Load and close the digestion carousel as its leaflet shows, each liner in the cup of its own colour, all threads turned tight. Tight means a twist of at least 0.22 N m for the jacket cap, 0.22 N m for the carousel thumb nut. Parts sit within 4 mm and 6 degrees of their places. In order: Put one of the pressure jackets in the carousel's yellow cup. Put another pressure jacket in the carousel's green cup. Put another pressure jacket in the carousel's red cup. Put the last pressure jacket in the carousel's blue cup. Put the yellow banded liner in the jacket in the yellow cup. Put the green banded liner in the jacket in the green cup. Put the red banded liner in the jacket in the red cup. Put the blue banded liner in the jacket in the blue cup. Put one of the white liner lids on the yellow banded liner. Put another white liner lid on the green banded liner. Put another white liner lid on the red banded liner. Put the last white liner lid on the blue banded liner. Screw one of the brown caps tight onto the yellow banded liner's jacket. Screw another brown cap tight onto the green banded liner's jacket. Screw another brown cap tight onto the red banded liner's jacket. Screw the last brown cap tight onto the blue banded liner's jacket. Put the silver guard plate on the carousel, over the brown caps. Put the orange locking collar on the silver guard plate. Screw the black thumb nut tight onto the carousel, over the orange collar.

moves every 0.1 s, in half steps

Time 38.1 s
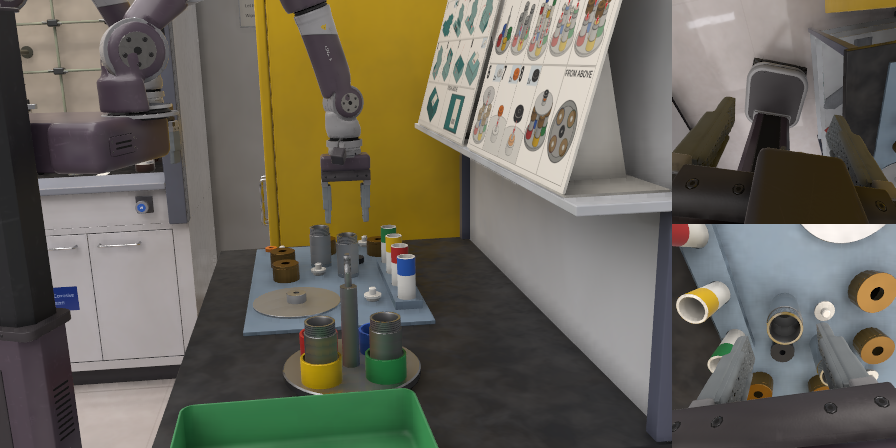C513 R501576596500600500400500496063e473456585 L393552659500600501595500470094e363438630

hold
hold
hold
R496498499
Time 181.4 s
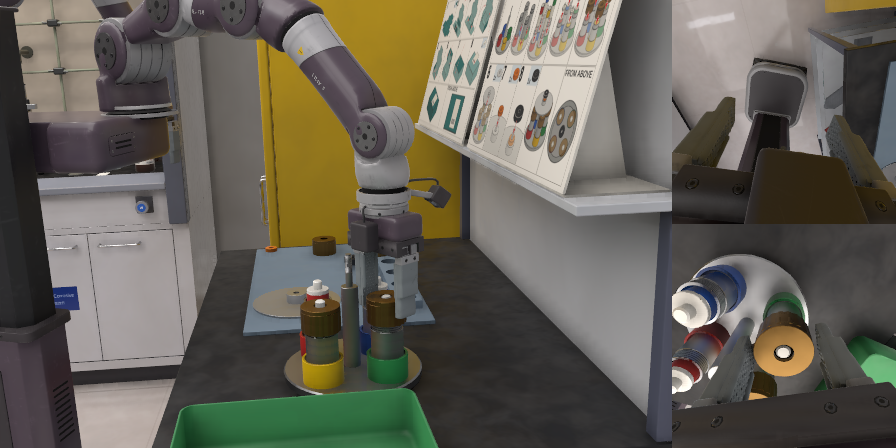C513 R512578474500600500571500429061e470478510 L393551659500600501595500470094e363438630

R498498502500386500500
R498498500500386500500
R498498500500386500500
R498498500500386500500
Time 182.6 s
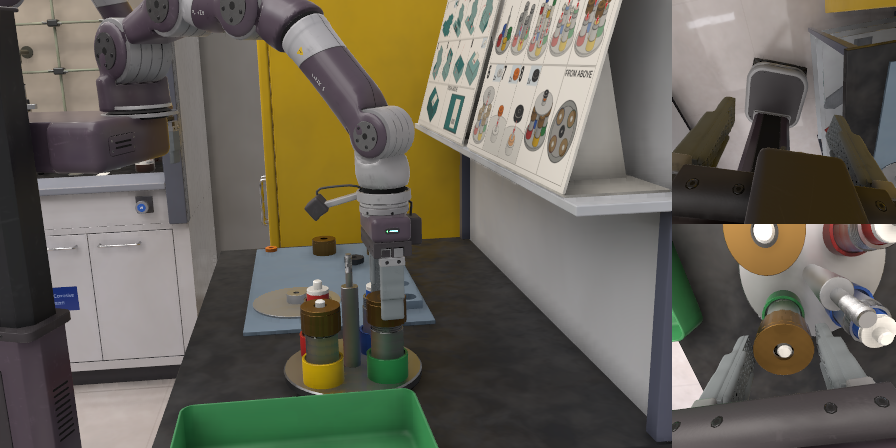C513 R512578474501600500477500597061e470478510 L393551659500600501595500470094e363438630

R496498501500386500500
R498498500500386500500
R498498500500386500500
R498498502500386500500
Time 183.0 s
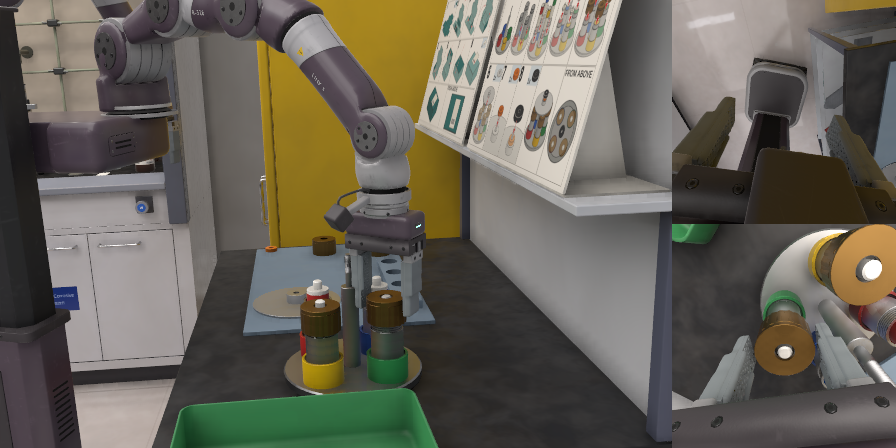C513 R512578474500600500416500555061e470478510 L393551659500600501595500470094e363438630

R498498502500386500500
R498498500500386500500
R498498500500396498500
R496498501500412498460
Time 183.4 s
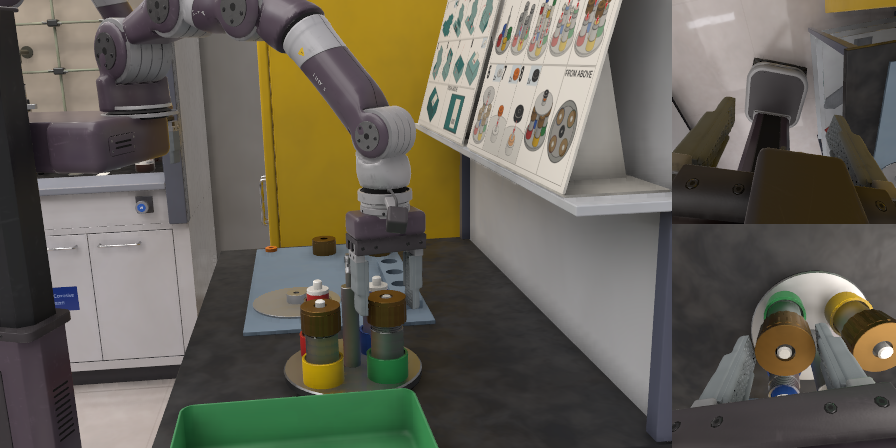C513 R512578474500600500406500465061e470478510 L393552659500600501595500470094e363438630

R496498501500446500460
R498496500500480500490
R498496502500496500490
R498496502500502500490
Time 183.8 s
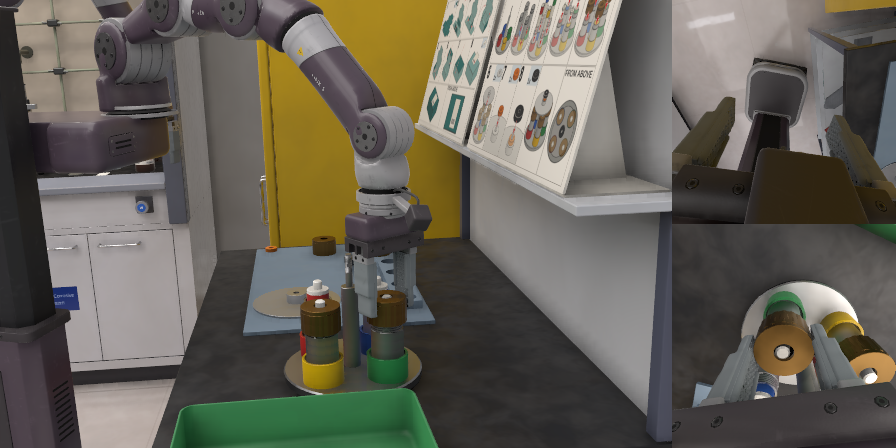C513 R512578474500600500418500443052e470478510 L393551659500600501595500470094e363438630

R498498502500528500500
R498498500500560500500
R498500500500588500500
R498500500500606500500
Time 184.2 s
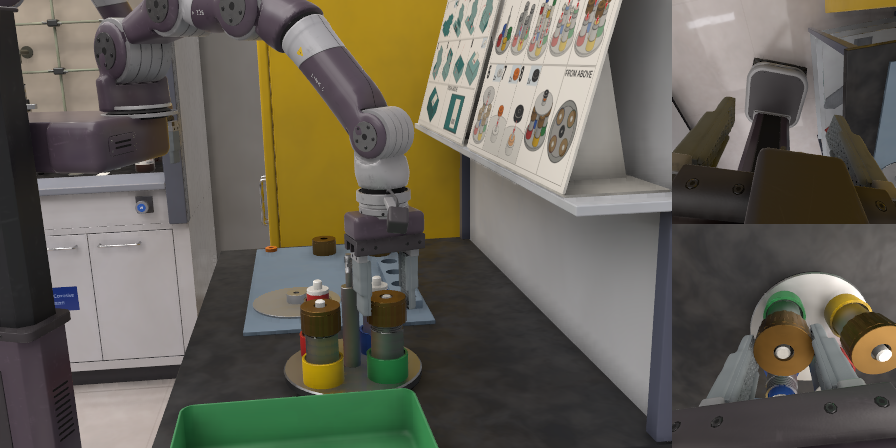C513 R512578474500600500402500480052e470478510 L393551659500600501595500470094e363438630

R498500500500614500500
R498500500500614500500
R498500500500614500500
R498500500500614500500
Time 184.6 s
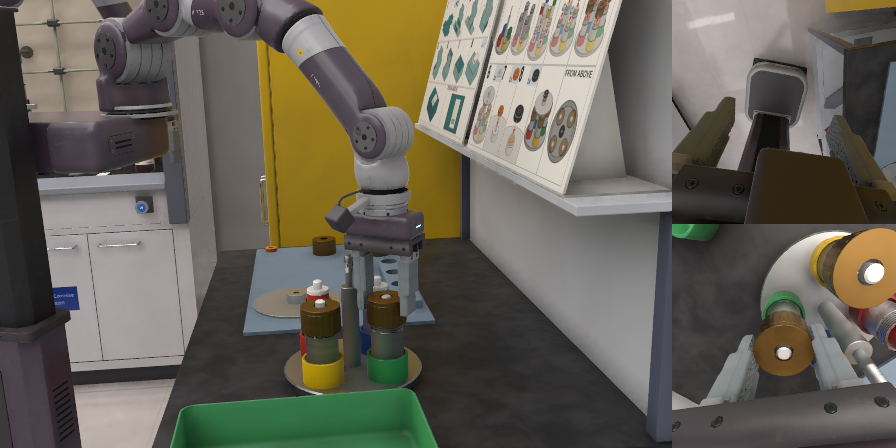C513 R512578474501600500421501561052e470478510 L393552659500600501595500470094e363438630

R498500500500614500500
R498500500500614500500
R498500502500614500500
R498500502500616500500
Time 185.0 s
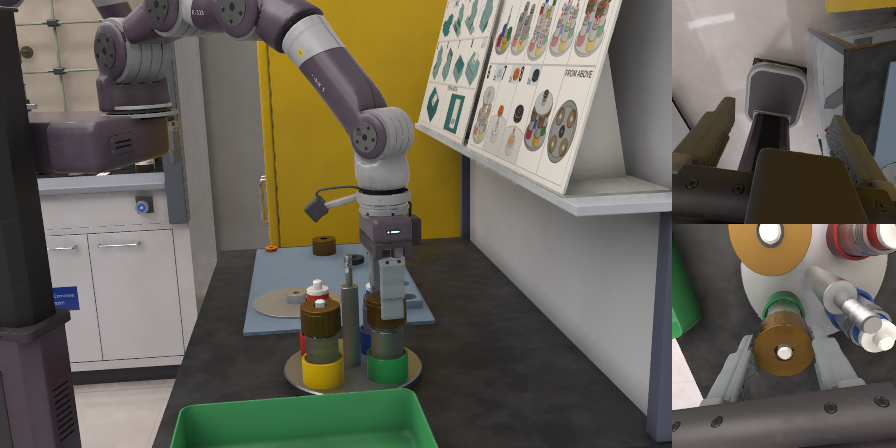C513 R512578474500600499494501600052e470478510 L393552659500600501595500470094e363438630

R498500500500616500500
R498502500500614500500
R498500502500614500500
R498500502500616500500
